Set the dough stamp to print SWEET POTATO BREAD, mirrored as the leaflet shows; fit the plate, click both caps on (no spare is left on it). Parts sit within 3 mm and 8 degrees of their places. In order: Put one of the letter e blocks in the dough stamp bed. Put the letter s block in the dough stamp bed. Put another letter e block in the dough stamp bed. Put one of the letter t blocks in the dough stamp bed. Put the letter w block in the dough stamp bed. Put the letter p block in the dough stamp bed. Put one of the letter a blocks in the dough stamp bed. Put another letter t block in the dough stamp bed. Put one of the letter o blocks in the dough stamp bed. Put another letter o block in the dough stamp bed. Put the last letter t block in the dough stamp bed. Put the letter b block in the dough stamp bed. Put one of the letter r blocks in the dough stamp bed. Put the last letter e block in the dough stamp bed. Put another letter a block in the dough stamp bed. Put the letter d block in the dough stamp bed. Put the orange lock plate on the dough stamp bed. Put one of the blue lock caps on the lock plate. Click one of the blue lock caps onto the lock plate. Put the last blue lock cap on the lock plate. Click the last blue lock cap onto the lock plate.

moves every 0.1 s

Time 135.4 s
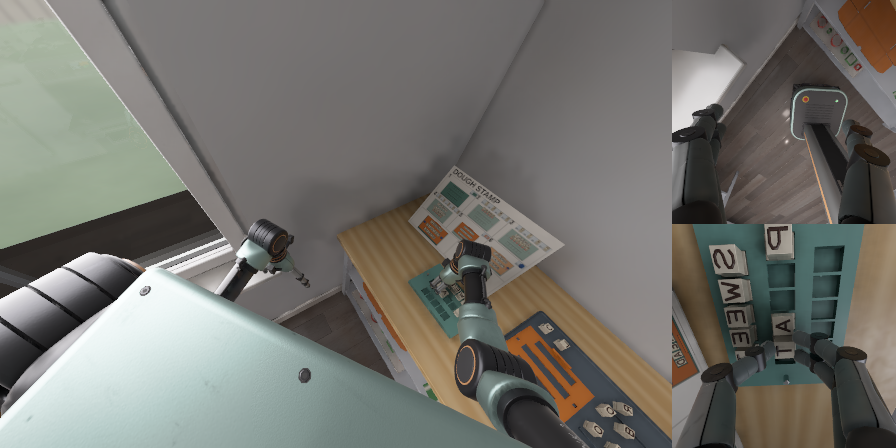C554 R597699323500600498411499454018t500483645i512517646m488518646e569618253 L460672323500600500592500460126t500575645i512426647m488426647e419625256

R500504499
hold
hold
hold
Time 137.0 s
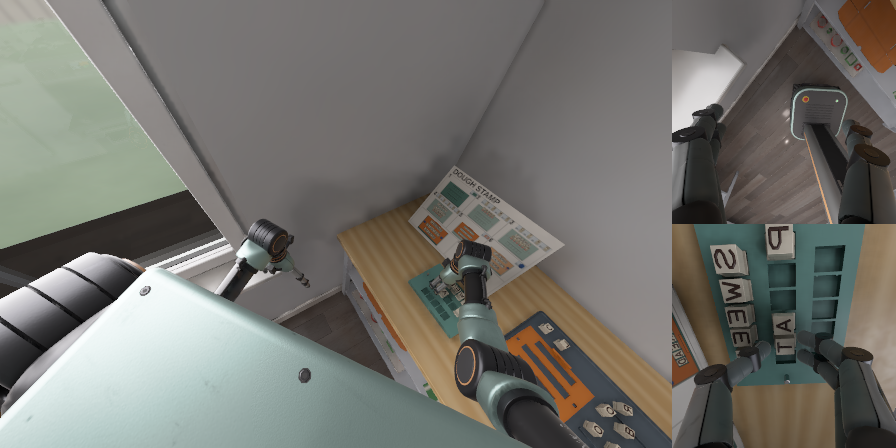C554 R597697323501600498411500454028t500477645i512522646m488522646e568619252 L460672323500600500592500460126t500575645i512426647m488426647e419625256

R513468482500507500500
R523474470500511500500
R532485460500513500500
R537494455500515500500
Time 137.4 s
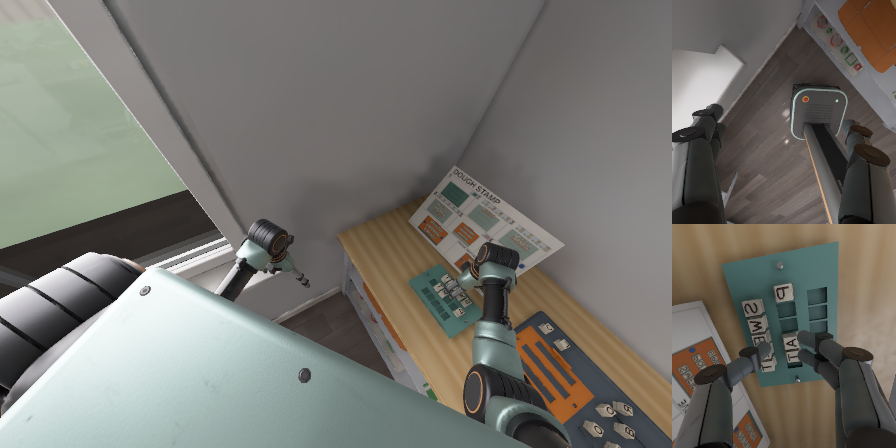C554 R606687312501600498406500467029t500477645i512522646m488523646e573624240 L460672323500600500592500460126t500575645i512426647m488426647e419625256

R536498456500516501500
R536499455500518501500
R536499455500518500500
R536500455500519500500
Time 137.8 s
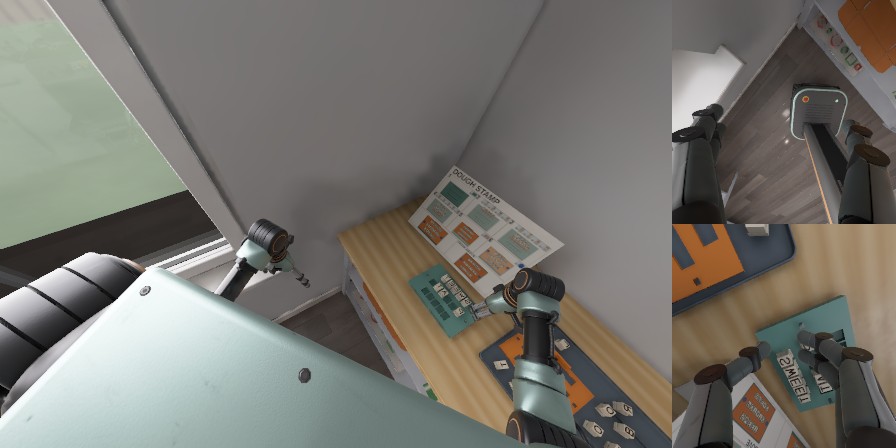C554 R621686293500600499400500491029t500477645i512522646m488523646e584624223 L460672323500600500592500460126t500575645i512426647m488426647e419625256

R535500456500519500500
R535499456500520500500
R536499454500520500500
R535499456500520500500
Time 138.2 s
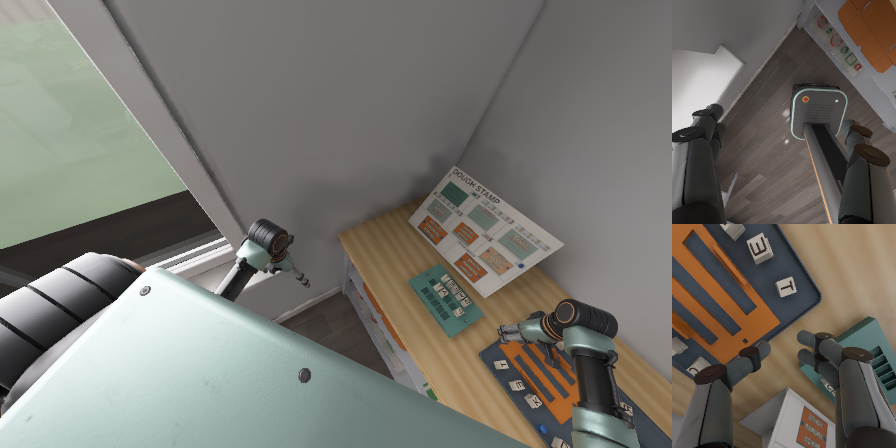C554 R636686275499600499402500520029t500477645i512522646m488523646e597618206 L460672323500600500592500460126t500575645i512426647m488426647e419625256

R535499456500520500500
R535499456500520500500
R535499455500520499500
R535499456501518499500
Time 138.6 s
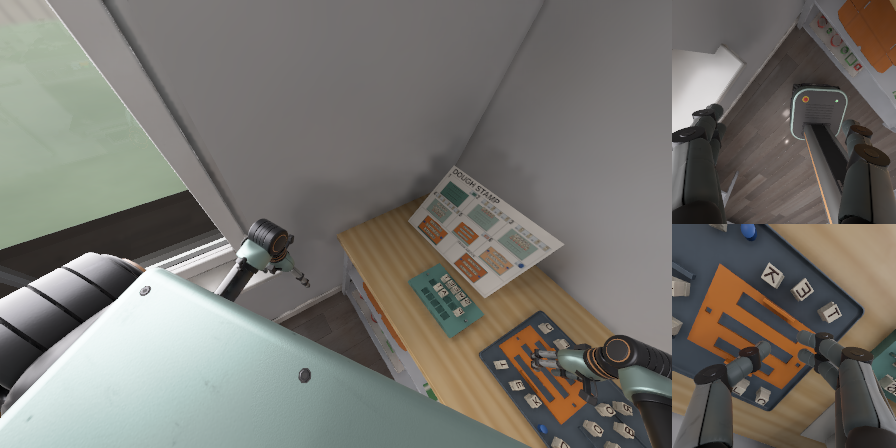C554 R650686256500600499412500548029t500477645i512522646m488523646e608607193 L460672323500600500592500460126t500575645i512426647m488426647e419625256

R534499456501517500500
R534499456500517500500
R534499456500516500500
R532501460500514499500
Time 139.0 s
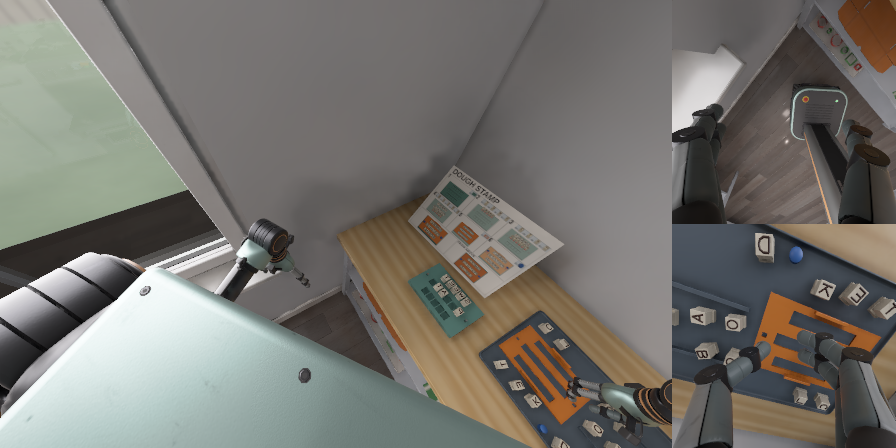C554 R665687238499600500427500568029t500477645i512522646m488523646e615596185 L460672323500600500592500460126t500575645i512426647m488426647e419625257

R527503466500511499500
R521507472500508499500
R516509479500506499500
R508511488500504500500
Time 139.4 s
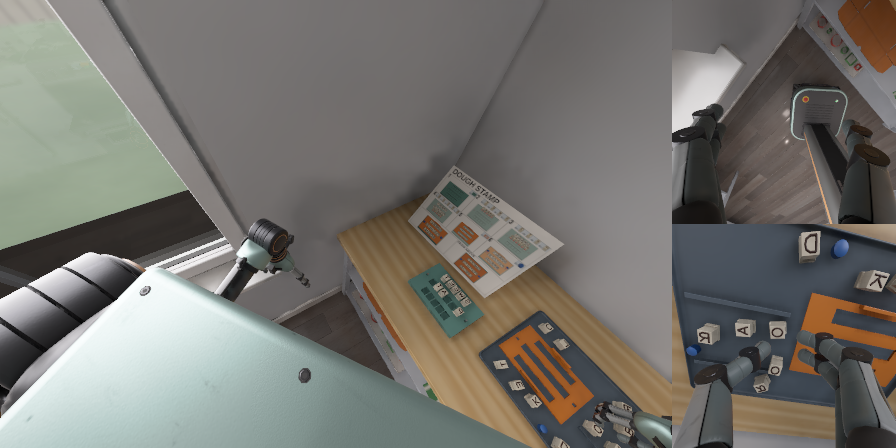C554 R675690226500600500436500577029t500477645i512522646m488523646e617595186 L460672323500600500592500460126t500575645i512426647m488426647e419625257

R503509495500503500500
R500505498
hold
hold
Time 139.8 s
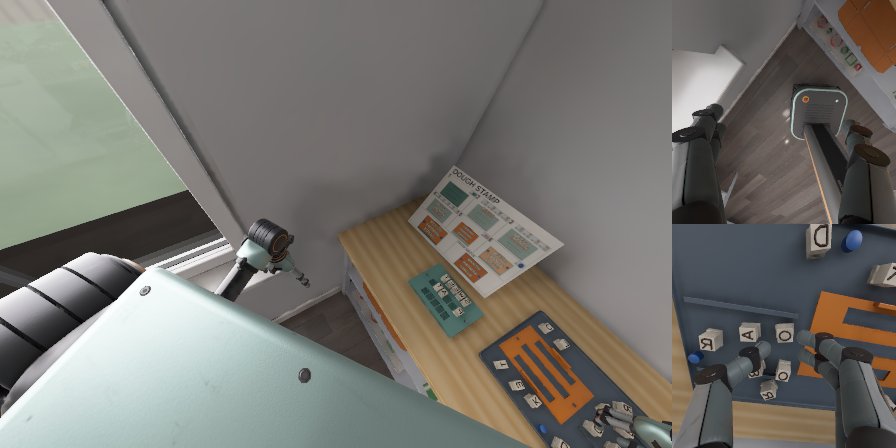C554 R676693224500600500438500579029t500477645i512522646m488523646e616597188 L460672323500600500592500460126t500575645i512426647m488426647e419625256

hold
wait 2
R498498500
R497498500
hold
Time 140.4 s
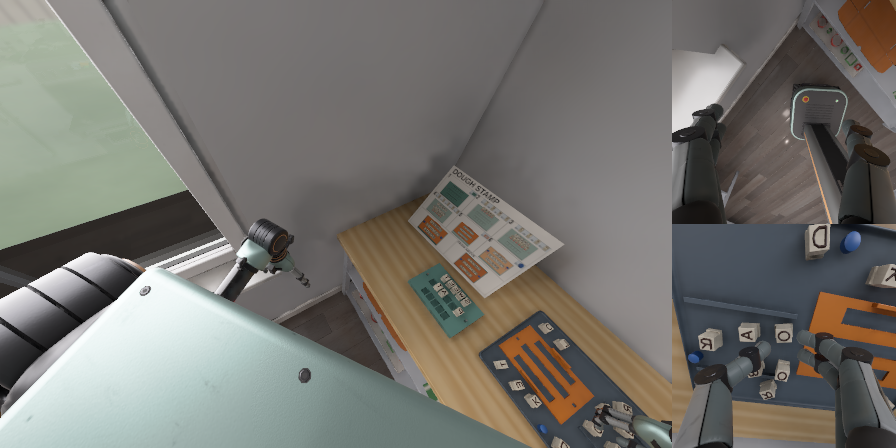C554 R676693224500600500438500579029t500477645i512522646m488523646e616597187 L460672323500600500592500460126t500575645i512426647m488426647e419625257

hold
hold
R500503499
R500508499
R499513500
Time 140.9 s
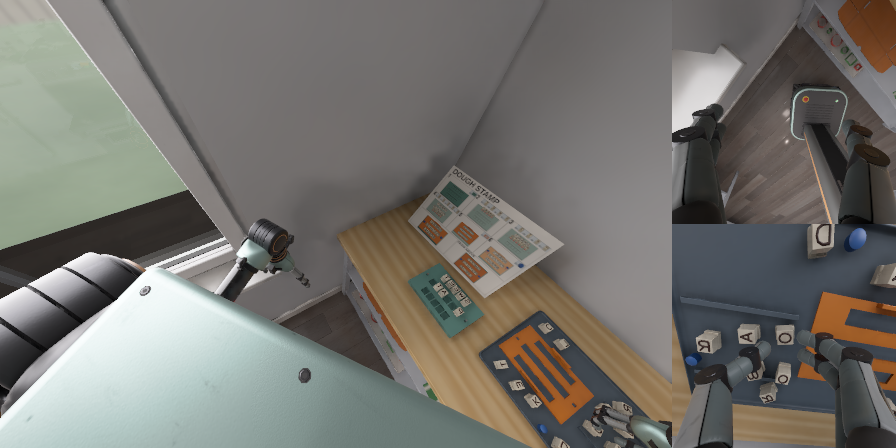C554 R676695224500600500438500579029t500477645i512522646m488523646e616598189 L460672323500600500592500460126t500575645i512426647m488426647e419625257

R499516500500499500500
R499514500
R499511500
R499507500500500499500
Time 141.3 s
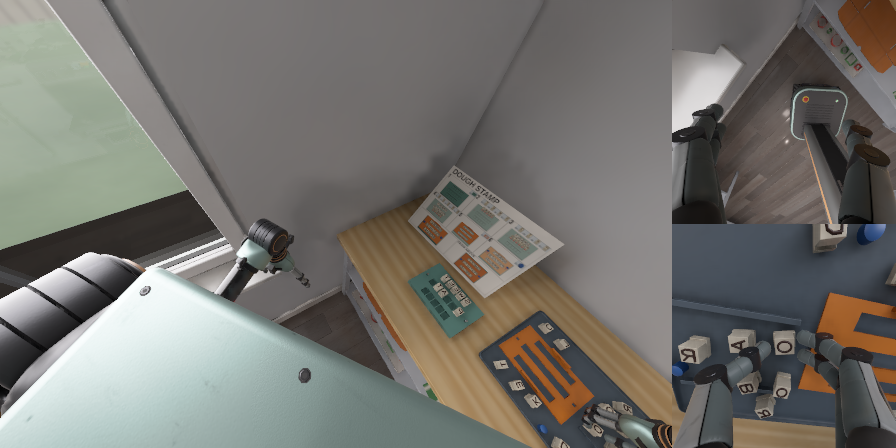C554 R676701224499600500438500578029t500477645i512522646m488523646e614602195 L460672323500600500592500460126t500575645i512426647m488426647e419625256

R499504500
R499501499
hold
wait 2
Rt500505500i500496500m500496500
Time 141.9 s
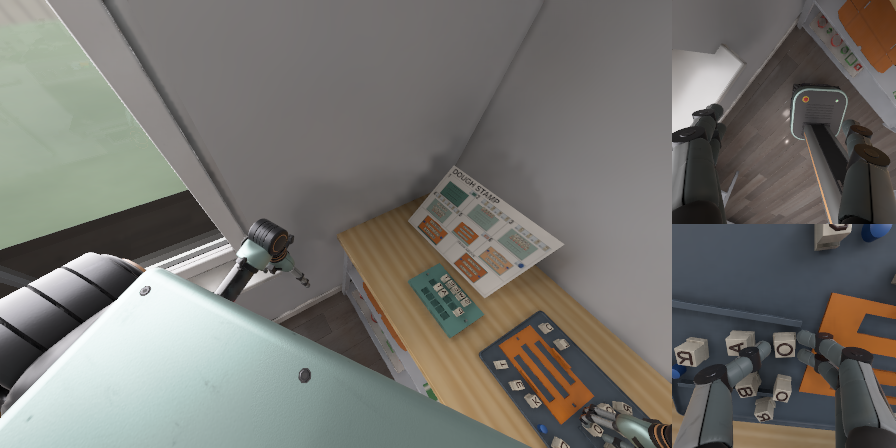C554 R676702224500600500438500578029t500477645i512522646m488523646e614603196 L460672323500600500592500460126t500575645i512426647m488426647e419625257

hold
Rt500505500i500496500m500496500
Ri500496500m500496500
Rt500506498i500496499m500496499
